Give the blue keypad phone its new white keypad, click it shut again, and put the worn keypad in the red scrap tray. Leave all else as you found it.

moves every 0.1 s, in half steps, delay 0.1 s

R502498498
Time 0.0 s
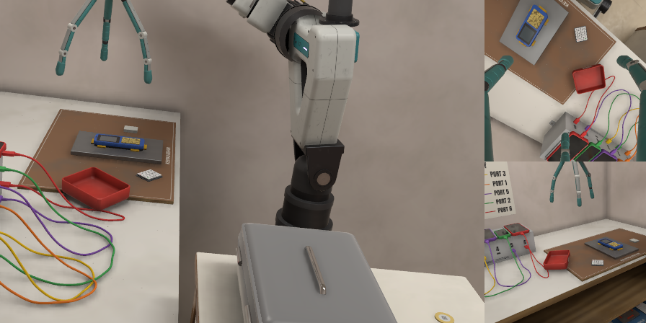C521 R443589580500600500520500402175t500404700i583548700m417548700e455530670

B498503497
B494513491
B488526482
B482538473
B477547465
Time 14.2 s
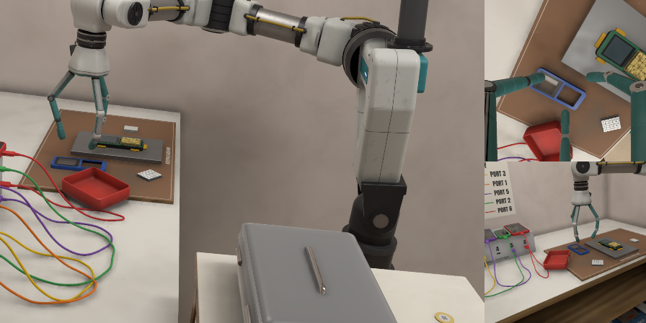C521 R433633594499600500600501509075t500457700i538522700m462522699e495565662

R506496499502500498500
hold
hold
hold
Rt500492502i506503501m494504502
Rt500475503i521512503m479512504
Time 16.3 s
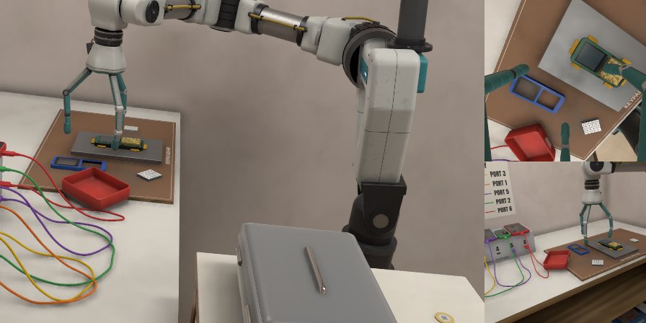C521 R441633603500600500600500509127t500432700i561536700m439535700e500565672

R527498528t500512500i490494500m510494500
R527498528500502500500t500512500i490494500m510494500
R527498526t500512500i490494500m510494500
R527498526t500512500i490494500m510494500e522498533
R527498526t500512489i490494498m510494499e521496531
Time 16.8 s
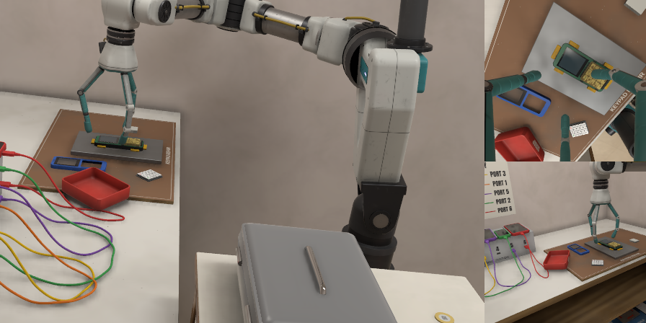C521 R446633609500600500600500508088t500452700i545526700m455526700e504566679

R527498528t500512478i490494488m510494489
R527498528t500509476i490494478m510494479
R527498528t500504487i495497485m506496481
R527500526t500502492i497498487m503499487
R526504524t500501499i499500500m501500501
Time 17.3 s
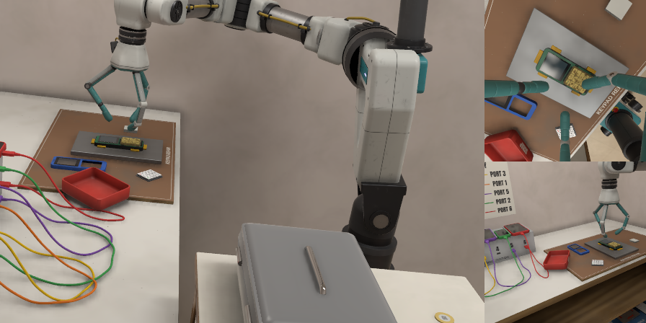C521 R451633615500600500600500508054t500468674i530517680m471516678e509565686

R524510522t500506497i493496498m507496500
R517518515t500501500i499500500m501499499
R510524509t500504498i495497496m506497495
R504518501t500506497i492495495m508495495
Rt500508496i490494495m510494495
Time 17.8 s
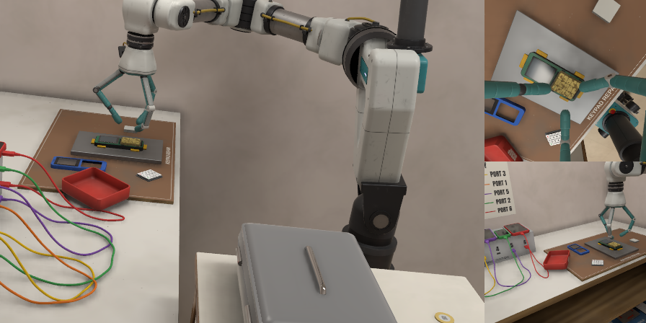C521 R455637620500600500600500508042t500472670i524514675m477514675e513567691

R502500498t500494501i505503496m494503496
Rt500491502
Ri509505499
R502500498
R504514497
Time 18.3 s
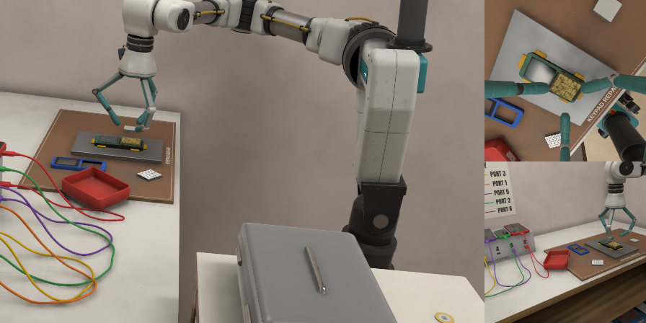C521 R455637620500600500600500508049t500469670i527515670m473515670e513568691

R504532497
R504548497
R502552500500502498500
R502542500
R502526498
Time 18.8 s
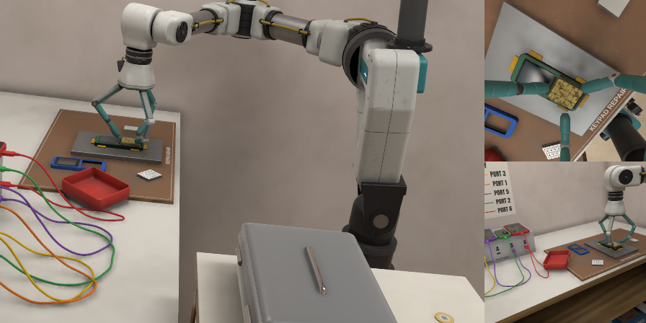C521 R455645620501600500600499508050t500468670i527516670m473516670e513571691

hold
R506508497
R504508497t500499502
hold
Rt500498503
Rt500502500i498499497m503499497
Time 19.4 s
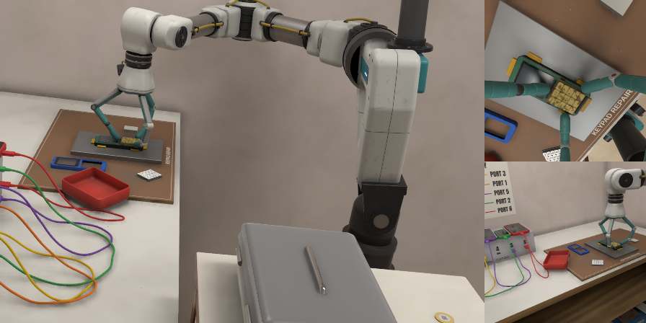C521 R455647620500600500600501507049t500470669i527516670m473516670e513573691

Rt500504499i496498497m504498497
Ri496498498m504498498
Rt500505500i496498500m504497500
Rt500504501i496497500m504497500
Rt500504501i499500500m501500500
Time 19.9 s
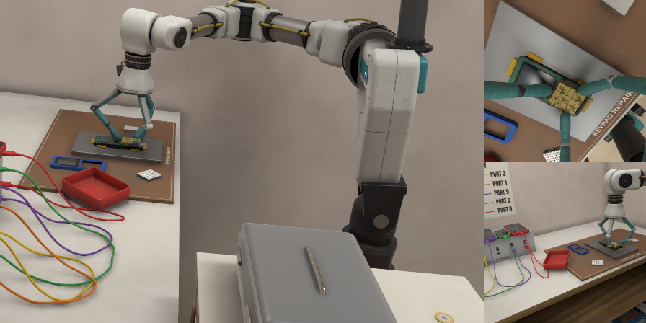C521 R455647619500600500600500507040t500473667i523513668m477513668e513573691

Rt500500501i499500499m501500499
Rt500503498i495498497m505498497
Rt500504498i494497497m507497497
R506494499
R504482497i492497498e503488504
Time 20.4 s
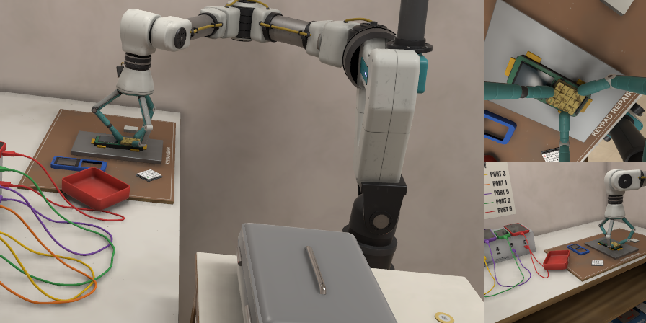C521 R455648619500600500600500507037t500477666i523512667m477511667e513573691

R503468491500498500500t500504499i491497497m508497497e498480498
R501458480500496500500t500503498i491497496m509497496
R498460454500488500500t500504498i490496496m510496496
R494468426500478500500t500505498m511496496
R489480398500462500500t500505498i489495495m511495495
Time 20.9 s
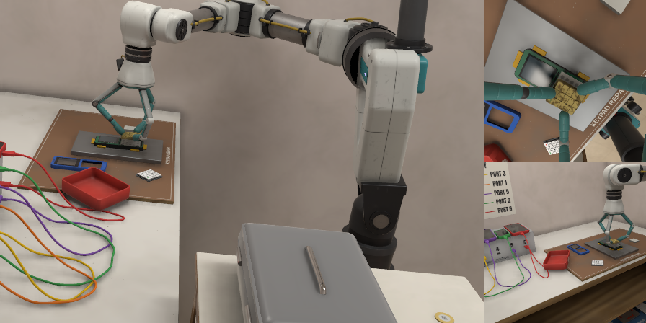C521 R455642617501600500600499510035t500479666i523511667m477511667e511570689

R488490380500450500500
R489496370500440502500e440498407
R488498366500438502500m512496495e443498400
R488496366500436502500i488496495e448496397
R488496366498436500500e454502392
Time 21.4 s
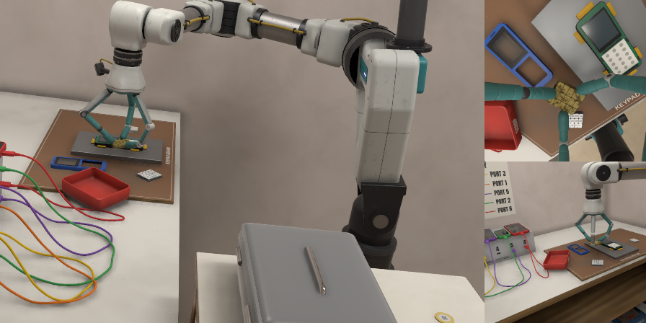C521 R452640592501600500590499544034t500480665i523511667m477510667e499569671

R488498368498438500500e460502391
R489498372498442502500
R492500388498456502500
R493500406498470502500
R495504434
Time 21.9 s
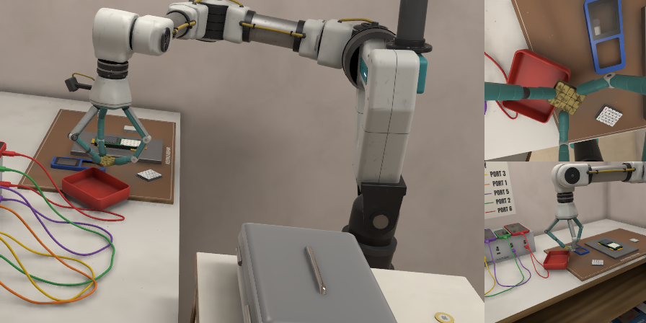C521 R450640565501600500562500578034t500480665i523511667m477510667e491568647

R499510456
R500508476
Rm512497495
hold
hold
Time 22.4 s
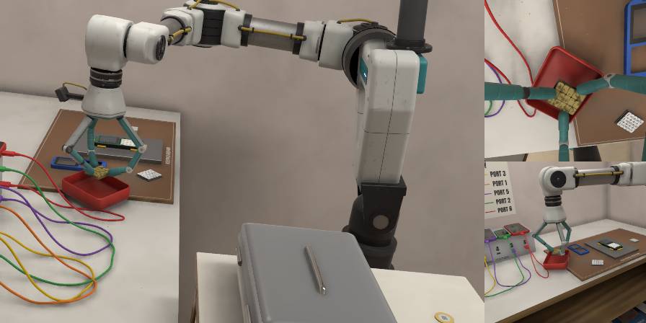C521 R449642555500600499557500582034t500480665i523511667m477510667e489570639

hold
Ri488497494
R502500498
R502510498502500500500
R504522497
R503530495
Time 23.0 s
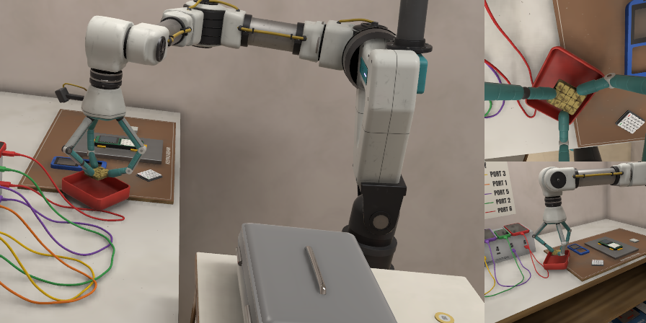C521 R449643555500600500557500582034t500480665i523511667m477511667e489570639

R501532496
R502524498
R502518498i487497495m513498495
hold
hold
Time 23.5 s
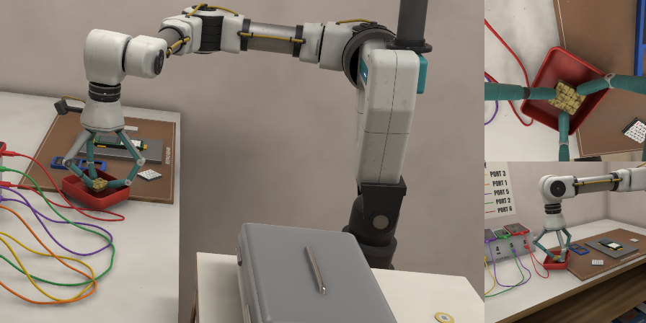C521 R449648555501600500557500582034t500480665i523511667m477511667e489573638

Rt500503499
hold
hold
Ri487497494
R502498500
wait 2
R502498500t500501499i493498497m507499497
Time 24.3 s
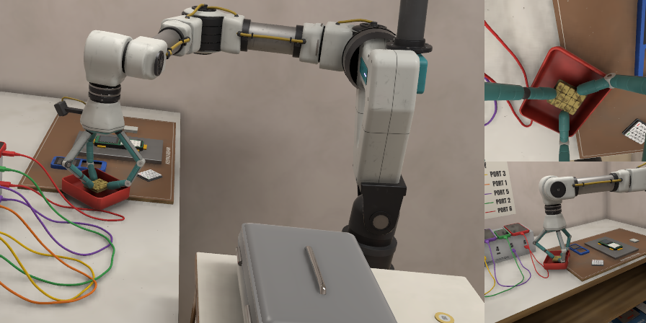C521 R449649555500600500557500582034t500480665i523511667m477511667e489574638

Rt500499500i499500500m501500500
Ri501500500m499500500
Rt500498500i502501500m498501500
Rt500497500i503502500m497502500
Rt500497500i503502500m497502500
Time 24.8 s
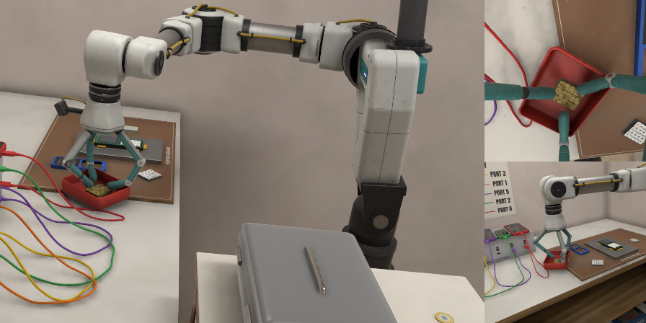C521 R449649555500600500557500582037t500479665i524512668m476512667e489574638

Rt500492504i504503507m496503504
Ri503503507m498503503
Rt500494504
Ri500502502
R502490500
R502474500e500482500
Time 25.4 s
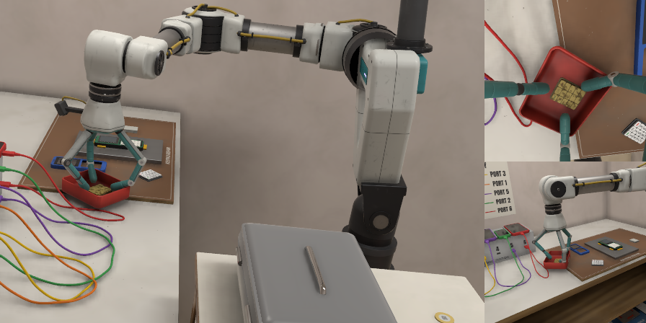C521 R449648555500600500557500582051t500469670i528516674m473516671e489574638

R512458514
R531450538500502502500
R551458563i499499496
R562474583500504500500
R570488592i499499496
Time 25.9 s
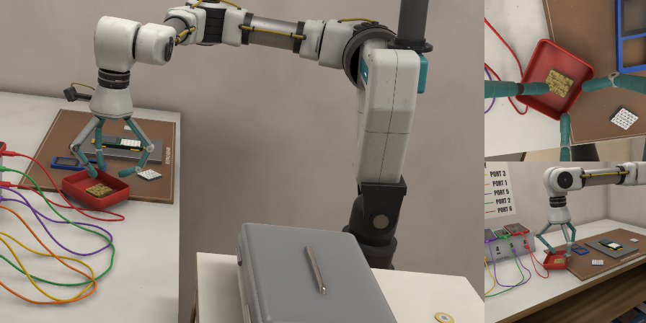C521 R453641561499600500558500582051t500469670i528516674m473516671e490569645

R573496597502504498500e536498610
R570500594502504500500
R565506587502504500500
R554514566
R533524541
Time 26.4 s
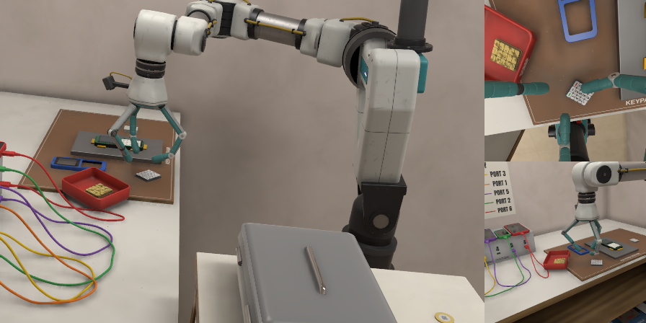C521 R467640581499600500560501580050t500469670i527515670m473516671e498569668

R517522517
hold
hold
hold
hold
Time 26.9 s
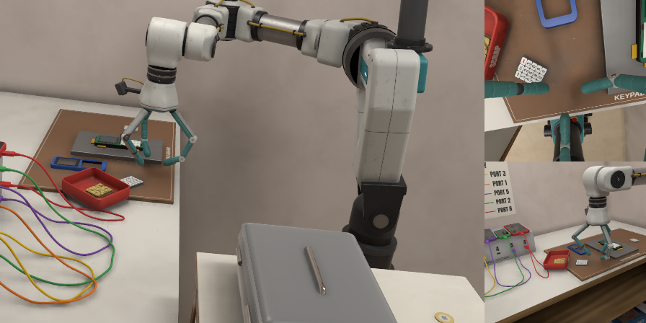C521 R471644587499600500560500580050t500469670i527515670m473516671e501571673

R497488492500502500500
R491478485500510500500
R489476480500540500500
R489484480500574500500e491490483
R491492481500600500500e491494485
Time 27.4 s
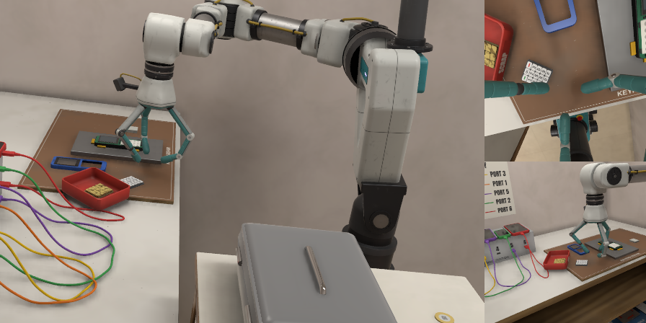C521 R470641585500600500570500571050t500469670i527515670m473516671e500570671

R491496483500612500500e494496489
R493496485500618500500e494500491
R493496485500618500500e497502492
R493498485500618500500e494502489
R493498485500618500500e497502492
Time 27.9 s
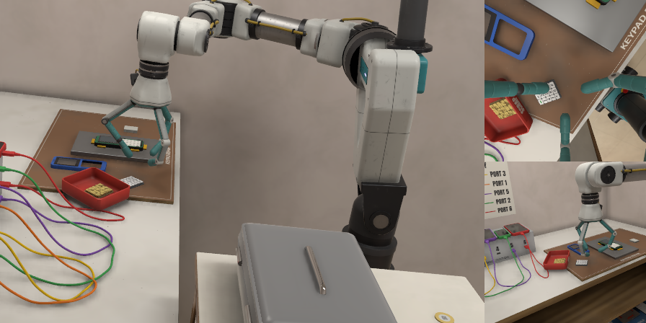C521 R468641581500600500600500496050t500469670i527515670m473516671e498569668

R494498487500620500500e494502489
R494498487500620500500e496502490
R494498487500618500500e494502487
R493498485500618500500e496502490
R493500485500618500500e494502487
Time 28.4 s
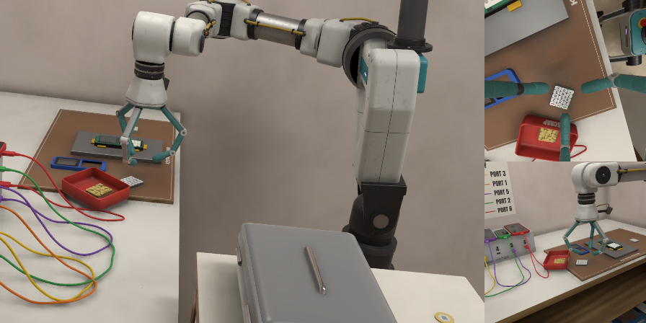C521 R466641579500600500561500420050t500469670i527515670m473516671e497569665

R493500485500620500500
R494500487500618500500
R493500485500618500500
R493502483500614500500
R491506481500604500500e493502483
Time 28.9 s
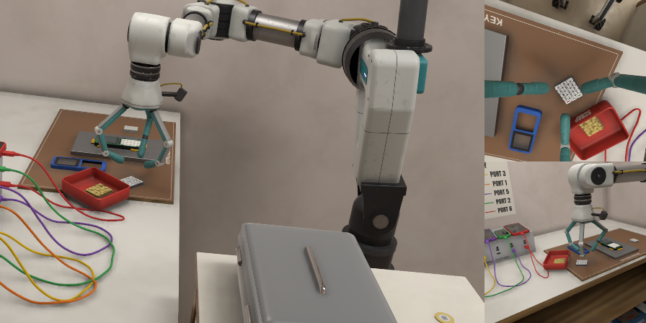C521 R464641576500600500469500405050t500469670i527515670m473516671e495570662

R491514485500572500500
R494518489500538500500
R499516492
hold
hold
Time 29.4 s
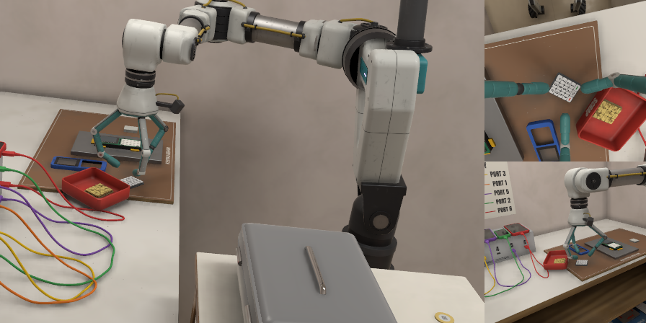C521 R462645574501600499441500420050t500469670i527515670m473516671e494571660

hold
R502512500
R502526502502500502500
R502540502
R504542501
R502534500
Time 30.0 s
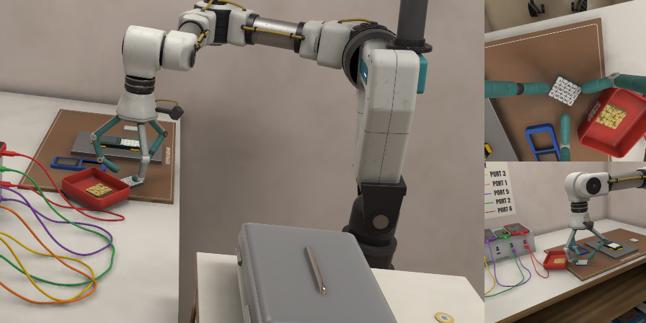C521 R462648574500600500441500420050t500469670i527515670m473516671e494573660

R502522500
hold
R502506498
hold
hold
Rt500505498i496498498m505498497
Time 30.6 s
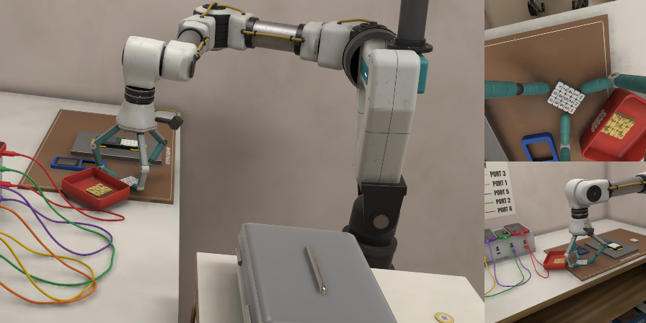C521 R463653574500600501441500420050t500469670i527515670m473516670e494575660

hold
Rm504498498
Rt500505499m501499499
Rt500505500
Rt500505500
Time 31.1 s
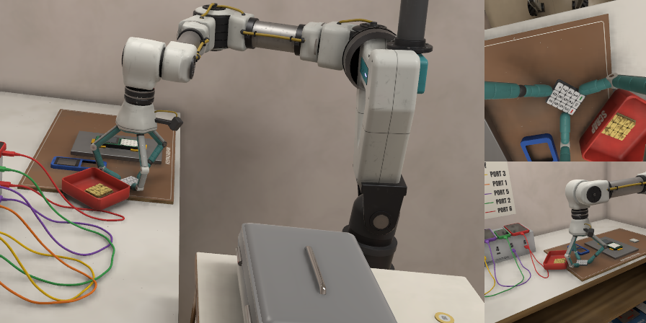C521 R463653574500600500441500419041t500475667i524513668m476514668e494575660

Rt500501500i497499499m503499499
Rt500503498i494496497m506497498
R502498498
R502490498i493497497m507497497
R502476500m506498498
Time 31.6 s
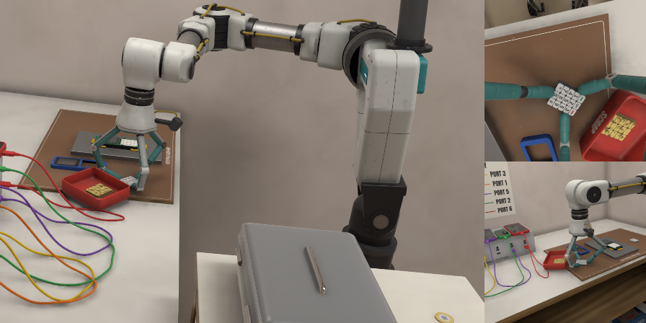C521 R463653574500600500441500419038t500477666i524512667m476513667e494576660

R502462500
R500448510500508500500t500502500i493498498m506498498
R497438529500522500500t500503499i492497497m507497497
R492442560500540500500t500503499i491497497m509497497
R489460591500556500500t500504498i491496496m510496496e534476573
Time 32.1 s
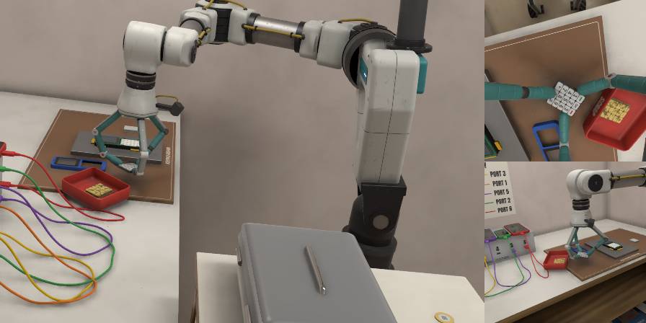C521 R462644577500600500435500424037t500479666i523512667m476512667e495572662

R484480612500568500500t500505498i490496496
R482490623500574500500i489495496m511495496
R482496625502576500500t500506497i488495495m512495495
R482498623502574500500
R484500614502564500500e552500570
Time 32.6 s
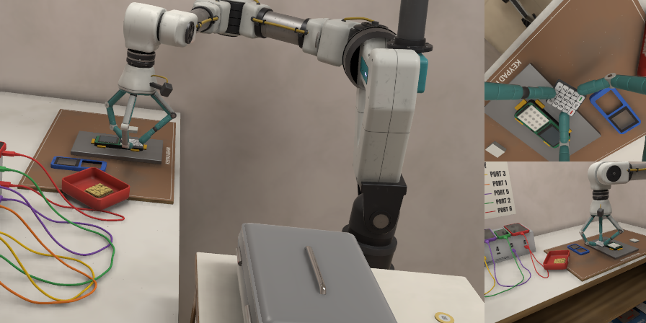C521 R458641602500600500406500465036t500479666i523512667m476512668e504569679

R486504598500546500500e546500559
R490510573500528500500
R495518543
R497520521502504500500
hold
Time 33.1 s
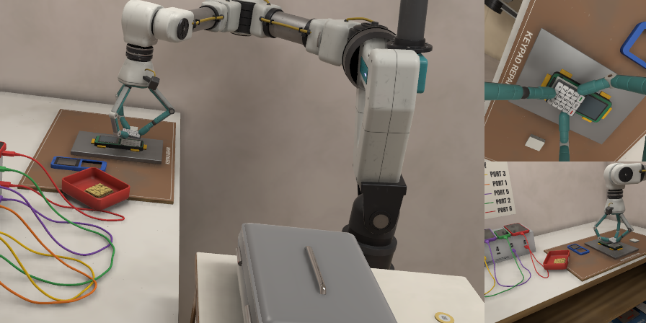C521 R455643619500600500400500492036t500479665i523512667m476512668e513569690

hold
hold
hold
R503504495501500492500
R503510493503500483500
R503514493503500483500
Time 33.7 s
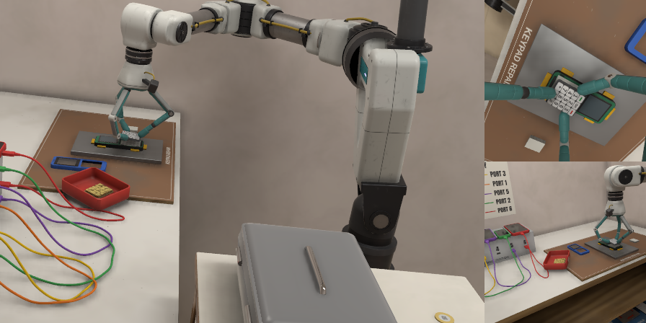C521 R455644620501600501400501492036t500479665i523512667m476512668e513570690

R503514495502500488500
R504510497
R502506500
hold
hold
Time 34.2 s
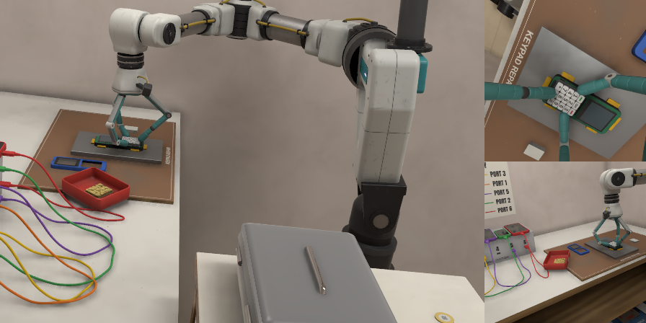C521 R456647619510600502401510492036t500479665i523512667m476512667e510571687

hold
Rt500505499i489495496m511496496
Rt500499501i495499499m505499499
Rt500492504i502503502m499502502
Rt500490504i504504502m497504502
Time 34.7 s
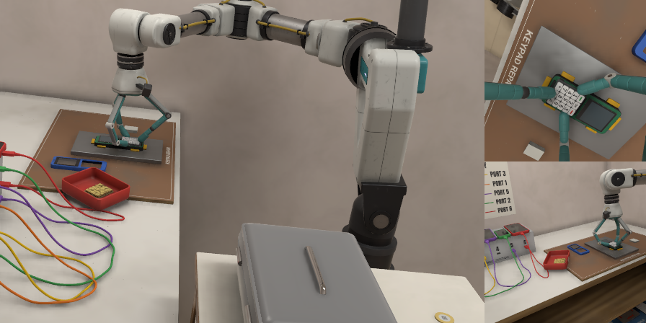C521 R456647619509600502401510492036t500479666i523512668m476512668e510571687

Rt500490504i505505503m496505503
Rt500496501m495505503
Rt500499500i504504502m495505503
Rt500501500i504504503
R502500500m495504503
R502494500i503503503m495504504
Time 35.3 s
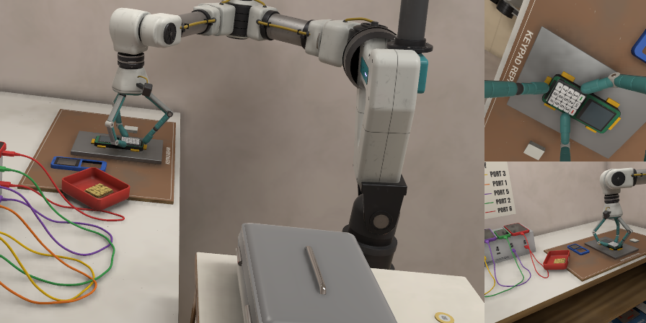C521 R456647619509600502401509492049t500468670i527515669m474515669e510571687

R502480500
R502458500500500502500i499499499m495504504
R499438494499500506500i498498498m497502501
R493422485498500514500m502498498
R486430476497500517500m503497498
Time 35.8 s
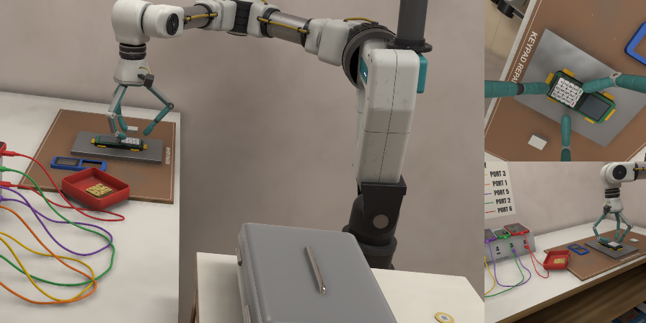C521 R456640619507600502401507492054t500469670i528516671m469519673e510569688

R481454471498500512500m503497498e492478489
R481478473497500509500
hold
hold
hold
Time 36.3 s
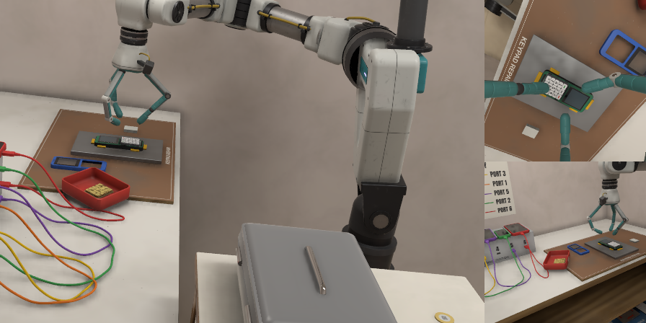C521 R452633614499600500400499492050t500469670i528516670m473516670e509565686

R500498498
hold
hold
R504500501500470500500
R507502503502438500500
R509504505502410500500
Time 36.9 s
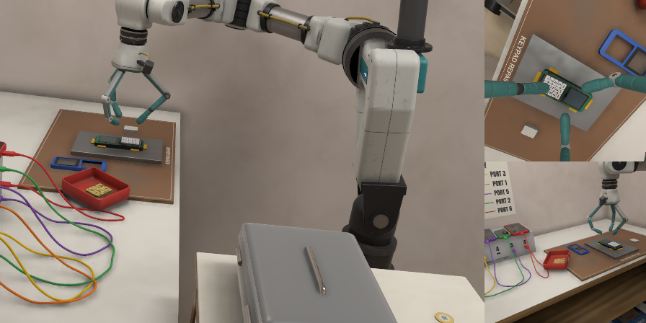C521 R452633615499600500401499484050t500469670i528516670m473516670e510565687

R507504505502398500500e505506507
R507502505500392500500
R507502505500390500500
R507502503500390500500
R507502503502388500500e503504504
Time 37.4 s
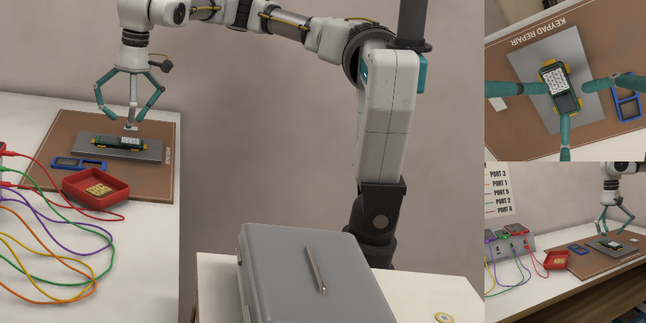C521 R453634616499600500433499425050t500469670i528516670m473516670e510566688

R507502503502388500500
R507502503502388500500
R507502503500390500500
R505502503500390500500e505502505
R504502501500390500500
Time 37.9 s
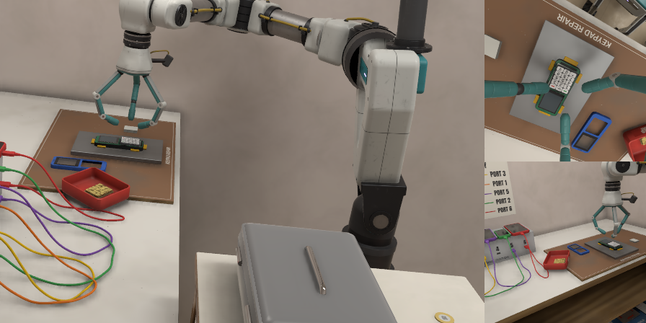C521 R454635617500600500518500402050t500469670i528516670m473516670e511568689

R506502501500388500500
R507502503500388500500
R507502505500388500500e505504505
R507502505500388500500
R507502503500390500500
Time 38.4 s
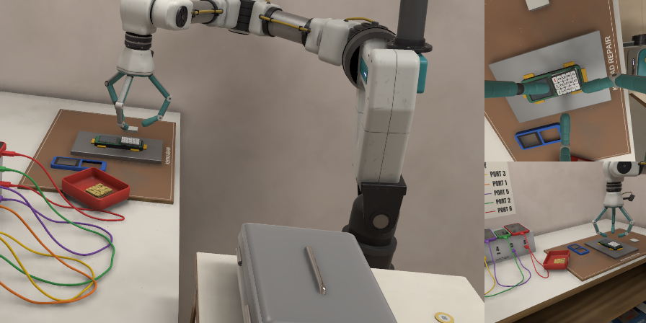C521 R454636618500600500580500440050t500469670i528516670m473516670e512568690

R507504503500400500500
R507504505500416500500
R505502503500444502500
R504498501
hold
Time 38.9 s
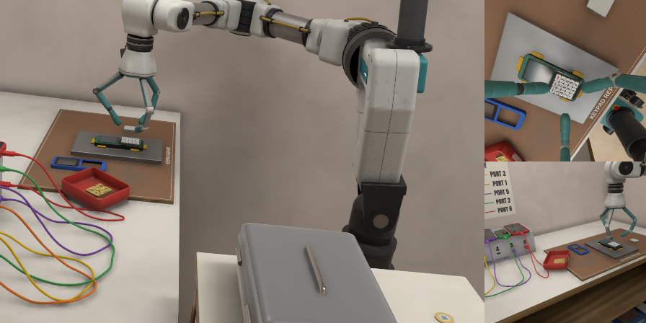C521 R456637620500600500600500507050t500469670i528516670m473516670e513570691

hold
hold
R499514496500498500500e500502500
R499532496500494500500
R499548496502492500500
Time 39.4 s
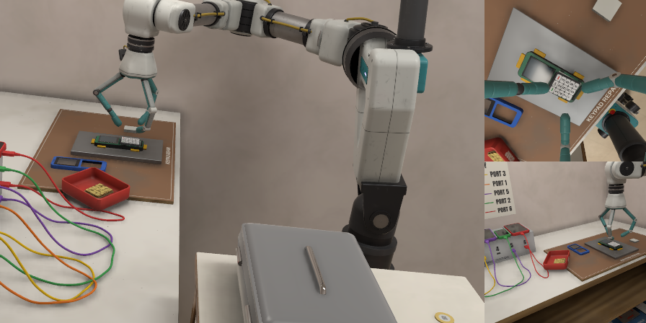C521 R455639619500600500600500510050t500469670i528516670m473516670e513570691

R499552496
R499542496500496500500
R502526498
R502512498
hold
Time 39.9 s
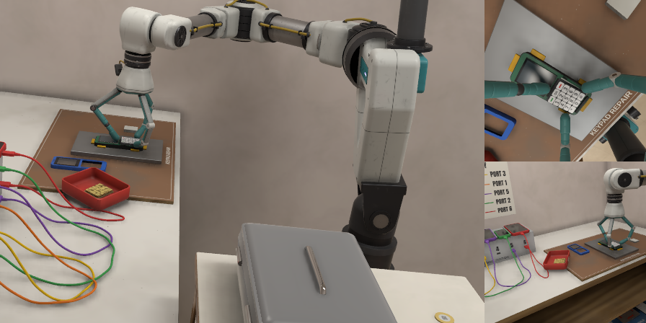C521 R455647619500600500599500513050t500470669i528516670m473516670e513573690

Rt500499501
Rt500498502
R506506499
Rt500501499i497498497m503499497
Rt500504498i495497497m505498497
Rt500504499m504498498
